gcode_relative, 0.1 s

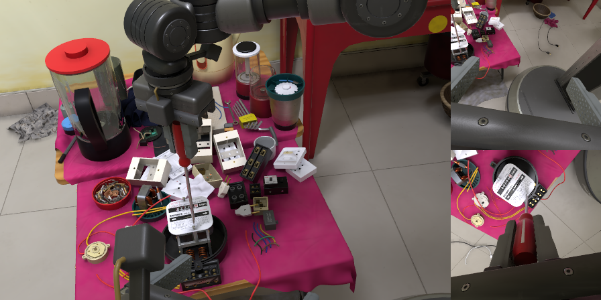R 431 -315 290, 0 0 -100, -83 56 0, 20. L 369 45 428, -45 -74 -49, -87 50 5, 110. Camera 371 296 808, -1 -75 -66, -99 8 -9

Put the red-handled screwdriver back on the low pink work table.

T1 G91 G1 X0.1 Y-0.1 Z5.5 A0.0 B0.0 C2.5 S0.0
